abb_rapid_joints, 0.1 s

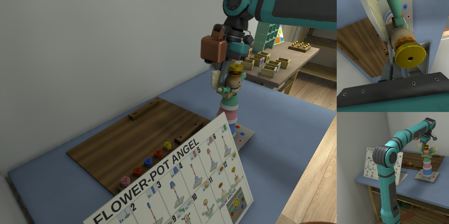R joints 2 0 93 16 87 -95, 661 44 265, -1 27 -96, -100 -4 0, 4. Base. Camera 309 607 586, 59 -56 -58, -68 -73 1
MoveAbsJ [1.6,0.5,93.4,15.9,87.3,-94.9], vmax, fine, tool0;
g_MoveTo 4.0;
Set_base [0.0,0.0,0.0];

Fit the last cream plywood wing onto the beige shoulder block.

g_MoveTo 14.0;
Set_base [0.2,0.1,0.0];
